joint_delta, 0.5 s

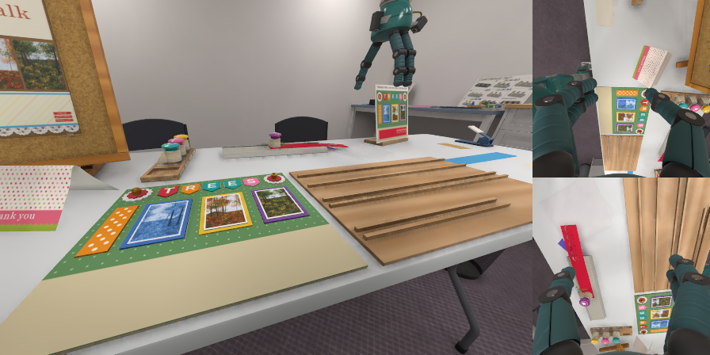R joints 108 74 -59 62 90 -106 -162, 602 -418 972, 0 0 -100, -100 7 0, 126, tips 0 -75 145, 12 74 147, -12 74 146. L joints 153 97 -99 118 -61 99 52, 398 294 1045, 1 0 -100, 100 0 1, 67, tips 0 43 146, 12 -41 146, -12 -41 146. Torso joints 377. Base. Head -14 24. Camera 184 -23 934, 89 -23 -41, -25 -97 0

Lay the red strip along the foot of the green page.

R501500500499501498499500t500500500i500500500m500501500 L501501500501500501501501t500500500i500500500m500500500 B582500501
